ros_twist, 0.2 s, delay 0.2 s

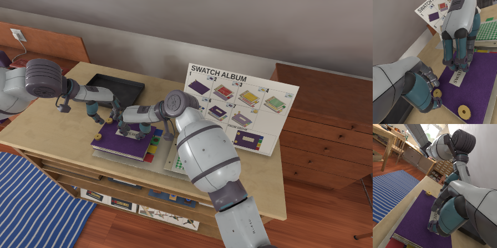R 693 4 101, -5 29 -96, -15 94 29, 27, tips 21 34 153, 30 81 155, 6 82 154. L 717 131 104, 0 1 -100, -90 44 1, 30, tips 21 -33 153, 34 -83 155, 9 -83 155. Base. Camera 369 -301 672, 61 19 -77, 37 -92 7

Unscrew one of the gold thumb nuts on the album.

right_twist: {linear: {x: 0.000, y: 0.000, z: 0.000}, angular: {x: 0.00, y: 0.00, z: 0.00}}
right_gripper: {position: 0.027}
right_thumb: {thumb_x: 0.000, thumb_y: 0.000, thumb_z: 0.000}
right_index: {index_x: 0.000, index_y: 0.000, index_z: 0.000}
right_middle: {middle_x: 0.000, middle_y: 0.000, middle_z: 0.000}
left_twist: {linear: {x: 0.000, y: 0.001, z: -0.016}, angular: {x: 0.00, y: 0.00, z: 0.00}}
left_gripper: {position: 0.030}
left_thumb: {thumb_x: 0.000, thumb_y: 0.000, thumb_z: 0.000}
left_index: {index_x: 0.000, index_y: 0.000, index_z: 0.000}
left_middle: {middle_x: 0.000, middle_y: 0.000, middle_z: 0.000}
cmd_vel: {linear: {x: 0.000, y: 0.000}, angular: {z: 0.00}}
